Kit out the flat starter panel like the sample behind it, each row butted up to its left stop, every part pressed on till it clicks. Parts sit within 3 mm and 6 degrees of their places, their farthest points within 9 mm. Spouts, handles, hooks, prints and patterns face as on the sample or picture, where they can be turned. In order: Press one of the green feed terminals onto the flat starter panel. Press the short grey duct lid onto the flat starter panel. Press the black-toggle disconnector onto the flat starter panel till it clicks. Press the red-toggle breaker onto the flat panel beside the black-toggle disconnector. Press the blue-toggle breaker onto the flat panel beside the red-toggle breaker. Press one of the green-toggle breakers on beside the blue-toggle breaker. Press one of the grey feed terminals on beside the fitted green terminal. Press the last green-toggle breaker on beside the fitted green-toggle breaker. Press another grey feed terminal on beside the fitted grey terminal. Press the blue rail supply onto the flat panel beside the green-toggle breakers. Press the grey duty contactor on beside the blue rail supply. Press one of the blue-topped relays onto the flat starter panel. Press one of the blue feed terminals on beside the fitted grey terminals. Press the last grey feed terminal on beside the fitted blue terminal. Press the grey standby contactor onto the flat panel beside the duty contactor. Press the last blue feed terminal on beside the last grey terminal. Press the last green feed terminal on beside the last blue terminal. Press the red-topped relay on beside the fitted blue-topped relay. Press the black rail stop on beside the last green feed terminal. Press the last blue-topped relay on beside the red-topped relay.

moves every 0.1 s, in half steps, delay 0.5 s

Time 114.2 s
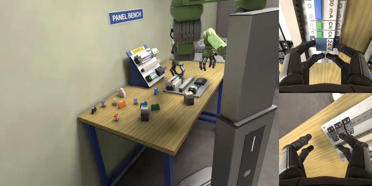C526 R629624592500600500411500455072t518455646i518544647m482544646r482456646e638578517 L571636599500600499419500558049t518529645i518464646m482489641r482511641e561567522

R414498457500470500500 L418498435500488500500r500501500
R396498448500464500500 L403500423498486499500
R385500443500460500500 L393500416497486500500
R387500434500456503500 L388500412497484500500m500499500
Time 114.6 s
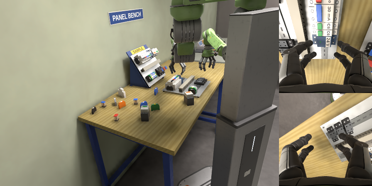C526 R627624591500600500412500452072t518455646i518544647m482544646r482456646e638579517 L570628598500600500418500557064t518539647i518459647m482465646r482535646e560566520

R394500422499456502500 L389500415499484502500r500501500
R411500402499456502500 L389500415499484502500
R432498385499456502500 L390500414499484502500
R447500374499456502500 L388500412497484500500e468520446
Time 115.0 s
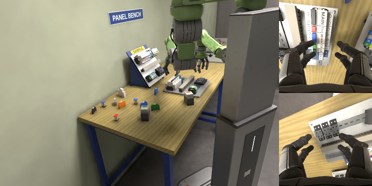C526 R611624584501600500423500436072t518455646i518544647m482544646r482456646e635581513 L555627586500600501414500551059t518538646i518462646m482463646r482536646e553574509

R454498372499456502500 L390500414497484500500
R456500373499456502500 L390504414499484502500
R454500375499456502500 L389512415499484502500
R456508379497458500500 L393528419499486502500
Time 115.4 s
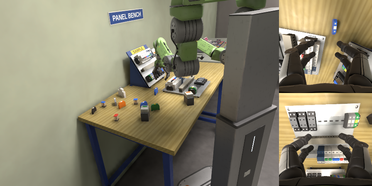C526 R589624569501600500446501416072t518455646i518544647m482544646r482456646e632581507 L532628569500600500409500541059t518538646i518463647m482463646r482537646e545579494

R459516386497460500500 L401540425499486502500
R464524405497466500500 L418544435499488502500
R475530428499474502500 L438542450499490502500
R485528453499484502500 L460532467
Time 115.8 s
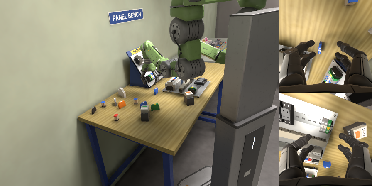C526 R579624543500600501475501403072t518455646i518544647m482544646r482456646e637582498 L509628552500600500405500530059t518538646i518463647m482463646r482537646e539582483

R494518475 L481518483
R497508490499498502500 L495506494
hold
L501500498
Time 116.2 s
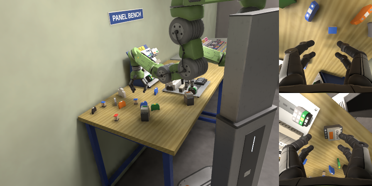C526 R570627520501600501503501400072t518455646i518544647m482544646r482456646e640584495 L488635537501600500402501521059t518538646i518463647m482463646r482537646e534587476

R503498500 L501500498500498500500
hold
hold
hold
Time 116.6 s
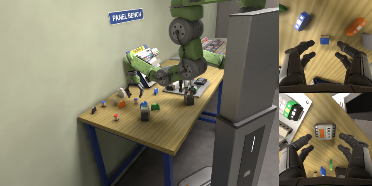C526 R567631514500600501510501401072t518455646i518544647m482544646r482456646e640587495 L482640532500600499402500519059t518538646i518463647m482463646r482537646e532589475

hold
L503498500
R506500499 L504498501
L506498502
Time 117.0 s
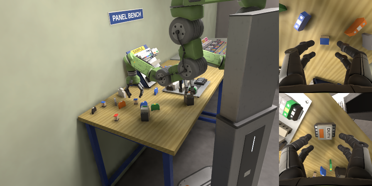C526 R567631514500600500511500401072t518455646i518544647m482544646r482456646e640587495 L482640532500600499402500518059t518538646i518463647m482463646r482537646e532589475

hold
R503500500
hold
R503504500t500503500i500497500m500497500r500503500
R500522500t500509500i500492500m500491500r500509500
R500540500t500512500i500488500m500488500r500512500
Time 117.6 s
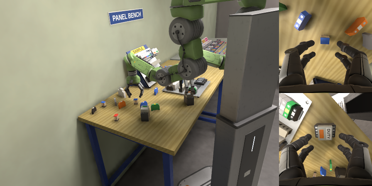C526 R568631514500600500511500401072t518455646i518544647m482544646r482456646e640587495 L483640533500600499402500518059t518538646i518463647m482463646r482537646e532589475

R503540500t500512500i500488500m500488500r500512500
R503524500t500512500i500488500m500488500r500512500
R501510498t500512500i500488500m500488500r500512500
R501502498t500506500m500488500r500512500
R501502498498500499500t500508498i500488497m500490498r500510498
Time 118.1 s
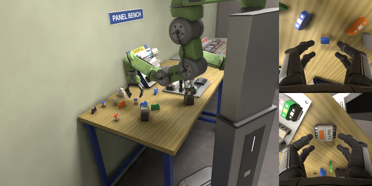C526 R568634514500600500511500401062t518461647i518539647m482539647r482461646e640588495 L483640533500600499402500518059t518538646i518463647m482463646r482537646e533589475

R501502498t500526489i500463484m500469485r500530485
Rt500541477i500446465m500455467r500545468
R501498498t500545473i500441457m500459466r500541466
R503488500m500467475r500533475
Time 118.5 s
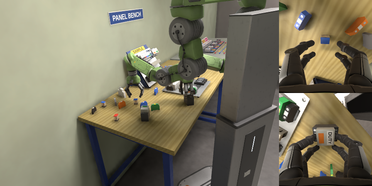C526 R568639514500600501511501401041t519472647i518529647m482524647r482476646e641591495 L483640533500600499402500518059t518538646i518463647m482463646r482537646e533589475

R503472500502502501500t500543474m500468476r500532476
R503442510502508501500t500542475 L502498497
R504414521500516500500m500468475
R506400545500532500500
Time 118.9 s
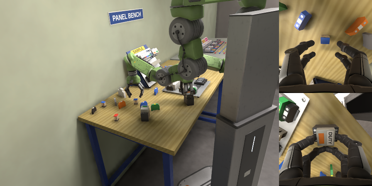C526 R568639514501600500511500401037t519474646i518528647m482504638r482495638e640591495 L483640533500600499402500518059t518538646i518463647m482463646r482537646e533589475

R508404569500548500500e468456516
R510428596500566500500e462472524
R511454614500580500500e459480531
R514478627501590498500e459484541 Le500506500
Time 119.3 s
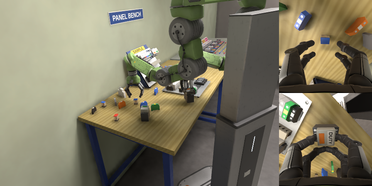C526 R568631516500600500507500400037t519475646i518528647m482505639r482495638e640588495 L483640533500600499402500518059t518538646i518463647m482463646r482537646e533589475

R515492629501592498500e459488547
R516498631501594498500
R517496633503594500500
R517496633503594500500e460496575
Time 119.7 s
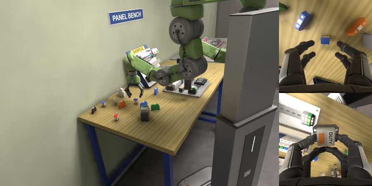C526 R569615531500600500470499405037t519475646i518528647m482505639r482495638e635580498 L483640532500600499402500518059t518538646i518463647m482463646r482537646e533589475

R516496631503594500500e465484579
R516496631503592500500e470476583
R516496628503590500500e474472583
R513496618503584500500e477480583 Le499498502
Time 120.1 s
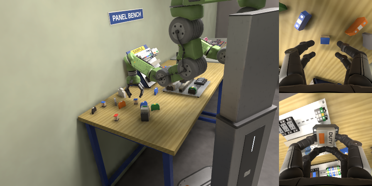C526 R572614558500600499418500442037t519475646i518528647m482505639r482495638e626578508 L483640533500600499402500518059t518538646i518463647m482463646r482537646e533589475

R511496604504576501500
R509498580504558501500
R509500554503540502500
R505508526502522501500
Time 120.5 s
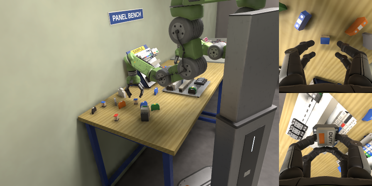C526 R575614585501600499400501504037t519475646i518528647m482505639r482495638e619575524 L483640533500600499402500518059t518538646i518463647m482463646r482537646e533589475

R503512512502510501500
R502508501502504501500
R501502498
hold
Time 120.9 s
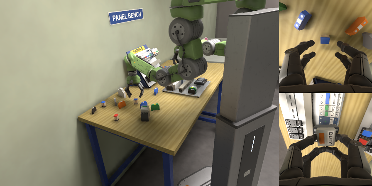C526 R577614605501600499413501550037t519475646i518528647m482505639r482495638e615572540 L483640533500600499402500518059t518538646i518463647m482463646r482537646e533589475

hold
hold
hold
hold
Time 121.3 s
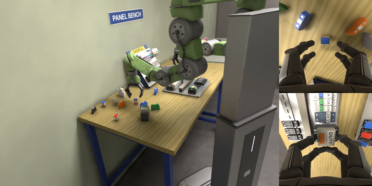C526 R578616607500600500417501556037t519475646i518528647m482505639r482495638e614574543 L483640533500600499402500518059t518538646i518463647m482463646r482537646e533589475

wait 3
R504516495 Le499490502
R503538492500498500500
R503552492
R502550497i501441457
R503548500
R501546498e504514495
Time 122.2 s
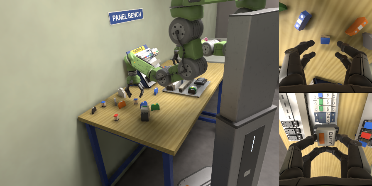C526 R578616607500600500417500556037t519475646i518528647m482505639r482495638e614574542 L483640533500600499402500518059t518538646i518463647m482463646r482537646e533589475

R501534496
R499522492i501441457
R499518494t499542476i501441457
R500520497i501441457
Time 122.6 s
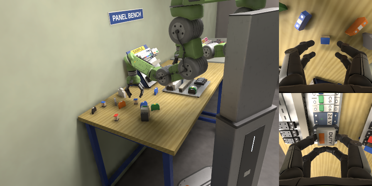C526 R578626607501600500417501555037t519475646i518528647m482505639r482495638e615579541 L483640532500600499402500518059t518538646i518463647m482463646r482537646e533588475

R501524496i501441457
R501532496i501442457
R502534497t501543474i500442459
hold
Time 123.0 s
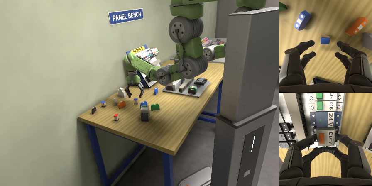C526 R578634606501600500417501556037t519475646i518528647m482505639r482495638e616582540 L483640533500600499402500518059t518538646i518463647m482463646r482537646e533587475

hold
hold
R505536494t499544477i500444461
R505540494
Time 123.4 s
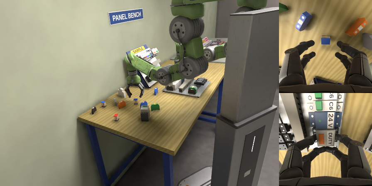C526 R577635606499600501417499556037t518474645i518527646m482505639r482495638e615583540 L483639532500600500402500518059t518538646i518463647m482463646r482537646e533587475

R505542494
hold
hold
hold
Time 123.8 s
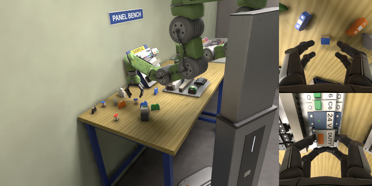C526 R577636607499600500417499555037t519473644i518526645m482505639r482495638e615583541 L483640532500600500402500518059t518538646i518463647m482463646r482537646e533587475

R505518494t500525492i500468487m500482490r500518490 L502526504500502500500t500495500i500506500m500505500r500495500
R505500494t500501500i500499501m500499500r500501500 L503546502t500489500i500511500m500511500r500489500
R504496495t500499500i500499501m500501500r500499500 L503546502500502500500t500488500i500512500m500512500r500488500
Rt500498500i500499500 L503524500t500489500i500512500m500512500r500488500
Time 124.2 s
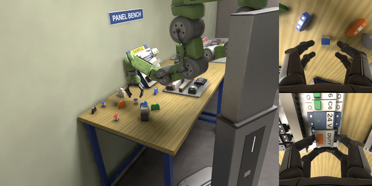C526 R577636607499600500417499556037t519472644i518525644m482505639r482495638e615583541 L483639532500600500402500518059t518538646i518463647m482463646r482537646e533587475

R503498492t500499499i500500499m500501499r500499499 Lt500489500i500512500m500512500r500488500
Rt500499500i500501500m500501500r500499500 L502500494t500489500i500512500m500511500r500489500
R504492495t500493501i500507501m500514504r500486504 Lt500497499i500506498m500505498r500495498
R504484498t500493502i500508501m500522506r500478506 Lt500482491i500529485m500525487r500475487
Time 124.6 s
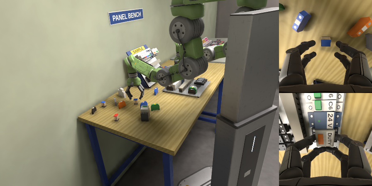C526 R577636607500600499417500556039t519472644i518527645m482505640r482494639e615583541 L483645532500600499402500519049t518532646i518467647m482467646r482533646e533590474

R503468500t500496502i500507501m500522506r500478506 Lt500466479i500548466m500542470r500458470
R504454498t500501501i500502501m500515503r500485503 L503496500t500459472i500553456m500544463r500456463
R508450496i500499500m500508501r500492501 L503484500i500552458m500537470r500464470
R516458495t500502500i500498500m500504500 L506466499t500459472i500554456m500538469r500462469
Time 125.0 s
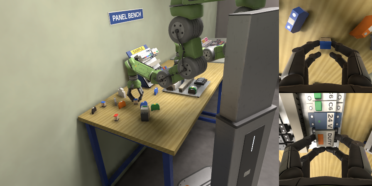C526 R577635606500600500417500556044t519469644i518529645m482508639r482492639e616583540 L483648532500600500402500519025t518520647i518479647m482482647r482518646e534591474

R530474493500498500500 L518436503502502501500t500460473
R544488491m500502500 L536412509500504500500
R562496487r500499500 L564412521500506500500
R575500487500498500500 L590434531500508500500
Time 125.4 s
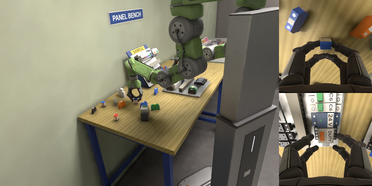C526 R578630606500600500417500555058t519463646i518537647m482530646r482470646e615581540 L483648532500600500402500519021t519518645i518482645m482495639r482504639e534591474

R588500484 L613464540498510499500
R595500481500496500500 L628486547498512499500e534492505
R597500481 L634498549500512497500e534502508
R597500481498496499500 L636500549501512498500
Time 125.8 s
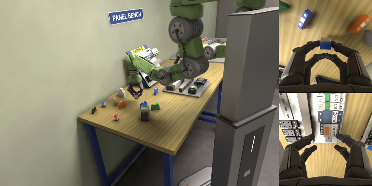C526 R583624605500600500416500555054t519465646i518535646m482534646r482466646e618579538 L486636534500600500402499520020t519518645i518481646m482496640r482504640e535587474

R597500481 L636500549501512498500
R597500481498496499500 L636500549500514497500
R597500481 L636500549500514497500
R597500481500496497500 L638500550501512498500
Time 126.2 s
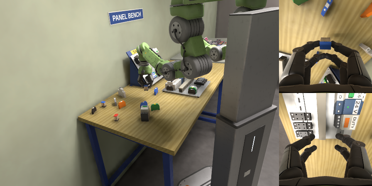C526 R600624602499600501415499553054t519465646i518535646m482535646r482466646e627582532 L507627541499600500404499527020t519518645i518481646m482495640r482504640e542582474

R599500480 L638500550501512498500
R599498480501496498500 L635500550501512498500
R597498481 L635498550501512498500
R595500481498496499500 L636498549501512498500
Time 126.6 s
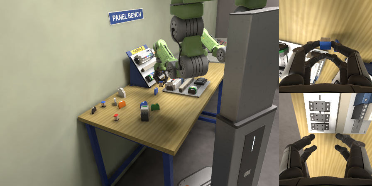C526 R620624598499600500414499551054t519465646i518535646m482535646r482466646e635582525 L535627551499600500406499535020t519518645i518481646m482495640r482504640e548581477

R590500481 L636498549501514498500
R585498481498498499500 L632500548501512498500
R572498485501498498500 L623498546502512497500
R558500486e508498499 L613500540502510497500e558478556
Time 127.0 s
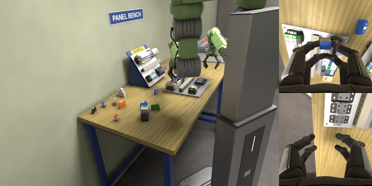C526 R640624595500600501413499549054t519465646i518535646m482535646r482466646e641582520 L563628561499600500410499543020t519518645i518481646m482495640r482504640e556579486

R541498489e510490500 L585514530501508498500
R527496491498498499500 L560528520501506498500
R515496494 L532532511
L513528502
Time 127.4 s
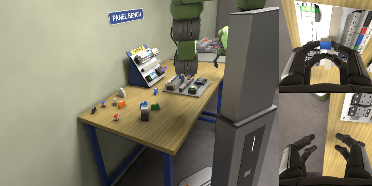C526 R659624591499600500412499547054t519465646i518535646m482535646r482466646e646581518 L590628571499600499414499551020t519518645i518481646m482495640r482504640e567573499

R500498497 L501518498
R500498497
hold
hold
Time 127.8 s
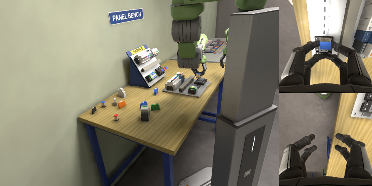C526 R669624589500600500411500546054t519465646i518535646m482535646r482466646e648580517 L609631578499600499417500556020t519518645i518481646m482495640r482504640e578570508

hold
L500498497
hold
R495498496 L496498495
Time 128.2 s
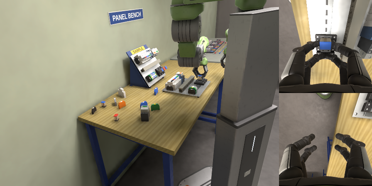C526 R670624589500600500411500546054t519465646i518535646m482535646r482466646e648580517 L611635579500600500418500557020t519518645i518481646m482495640r482504640e578571509

hold
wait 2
L498502499
L497508500
L497512500
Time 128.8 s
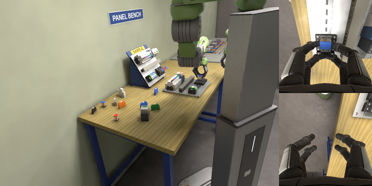C526 R670624589500600500411500546054t519465646i518535646m482535646r482466646e648580517 L611635579500600500418500557020t519518645i518481646m482495640r482504640e578571509

L498514499
L500516497
L496524495
L496530495
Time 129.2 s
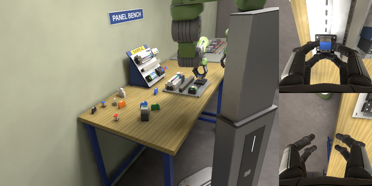C526 R669624589500600500411500546054t519465646i518535646m482535646r482466646e648580517 L611635579500600500418500557020t519518645i518481646m482495640r482504640e578571508

L496534495500500500500
L498534493
hold
hold
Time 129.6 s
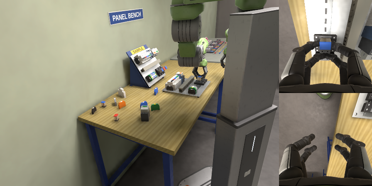C526 R669624589500600500411500546054t519465646i518535646m482535646r482466646e648580517 L611637580500600500418500557020t519517645i518481645m482495640r482504640e578571509

hold
R500498500t500497500i500503500m500503500r500496500 L498510493t500469483i500546471m500531478r500469478
Rt500491500i500509500m500509500r500490500 L498500493t500489496i500519494m500512494r500488494
Rt500486500i500514500m500514500r500485500 L498498493t500500499i500500501m500501500r500499500
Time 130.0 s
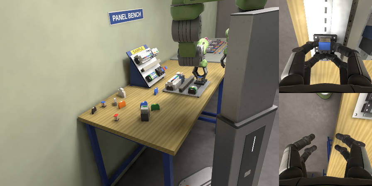C526 R669624589500600500411500546054t519465646i518535646m482535646r482466646e648580517 L611639580500600500418500557020t519516644i518480645m482495640r482504640e579571510

Ri500512500m500512500 Lt500501499i500499500m500499500r500501500
Rr500493500 Lt500501499m500499499r500501499
L496496495i500499499m500499499r500501499
L494484495t500505501i500495500m500493501r500507501
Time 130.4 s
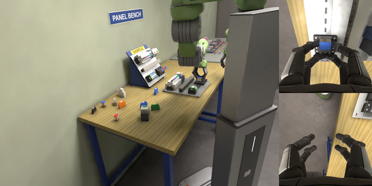C526 R669624589500600500411500546057t519463646i518536646m482536646r482464646e648580517 L611639580500600500418500557021t519517644i518481645m482495640r482505640e579572510

L489470494500496500500t500515502i500487500m500480504r500520504
L473452489500488500500t500520502i500482501m500473505r500527505
L452442484500480500500t500520502i500482501m500472504r500528504
L424456477500470500500t500518501i500483501m500475502r500525502
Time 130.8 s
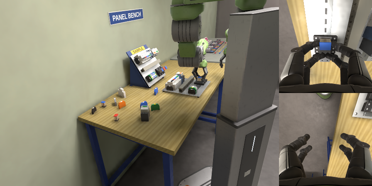C526 R669624589500600500411500546082t519451646i518549647m482549646r482451646e648580517 L611639579500600500418500557026t519520644i518478646m482493641r482507641e578572509

L399478471500460500500t500511500i500489500
R492498497 L381496465499452502500t500504500m500491500r500509500
R487498498501496498500 L372498463499448502500r500504500
R468498499503490500500 L368500462499446502500m500498500
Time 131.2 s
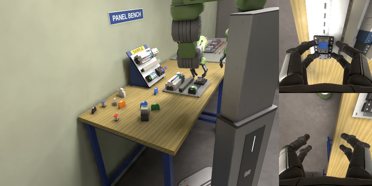C526 R670624589500600500411500546083t519450646i518550647m482550646r482450646e648580517 L607632578500600500415500552058t519537646i518464646m482471646r482528645e577571507

R444498500503482500500 L365500463500446500500e447514457
R415498503504472498500 L366500461498446499500e450512460
R388498505504462498500 L366500461497446500500e454508465
R368500505506458499500 L366500461499446502500
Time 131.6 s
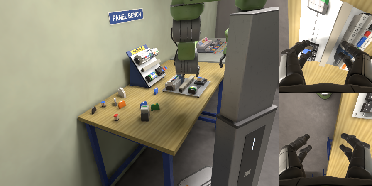C526 R669624589500600500411500546083t519450646i518550647m482550646r482450646e648580517 L586628573500600501403500526084t519550647i518451647m482452647r482548647e567573499

R359500503507456500500 L366500461499446502500
R354498497507454500500 L368500462499446502500
R353498489506452502500 L368500462499446502500
R353498479506452502500 L369500463499448502500
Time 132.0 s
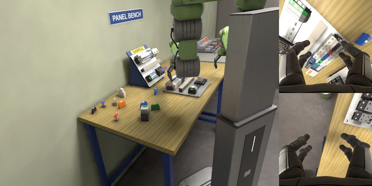C526 R656624590501600502405500531083t519450646i518550647m482550646r482450646e645581515 L559627566501600501401501488084t519550647i518450647m482450647r482549647e555576490

R352500470505454504500 L369498463499448502500
R350498466505454504500 L369498463500446503500
R350500466506454505500 L369500461500446503500
R347498464506452505500e456498512 L369500463502446501500
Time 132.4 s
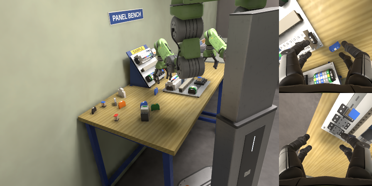C526 R627624591501600507400501500083t519450646i518550647m482550646r482450646e639582514 L532628559501600500413501451084t519550647i518450647m482450647r482549647e547576484

R346498461506452505500e449492514 L369498463500448500500e443494512
R346500458505454506500e468492509 L369498463499448502500e439494514
R346504458505454506500 L369500463499446502500
R344512457504454505500 L371504465500446503500
